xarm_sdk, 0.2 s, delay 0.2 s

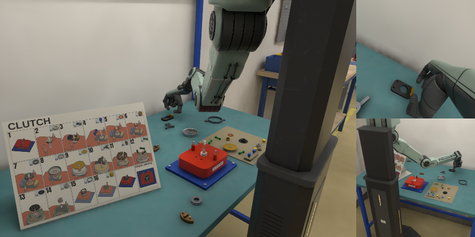R 636 -452 33, 5 11 -99, 99 -17 3, 21, tips 22 28 129, 22 84 130, 8 53 89, -13 48 79. Base. Camera -231 635 587, 56 -73 -39, -79 -61 3
arm.set_servo_cartesian([635.8, -452.2, 32.6, 178.3, -6.9, 80.6])
arm.set_gripper_position(156)
arm.move_thumb(22.1, 28.3, 129.1)
arm.move_index(22.5, 84.2, 130.4)
arm.move_middle(8.2, 52.6, 89.3)
arm.move_ring(-13.5, 48.3, 79.5)
base.move(0.0, 0.0, 0.0)

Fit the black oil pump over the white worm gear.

arm.set_servo_cartesian([636.0, -452.5, 25.6, 178.2, -6.9, 81.1])
arm.set_gripper_position(157)
arm.move_thumb(22.2, 28.1, 129.2)
arm.move_index(22.4, 84.0, 130.5)
arm.move_middle(8.2, 52.7, 89.4)
arm.move_ring(-13.5, 48.6, 79.7)
base.move(0.1, 0.0, 0.0)
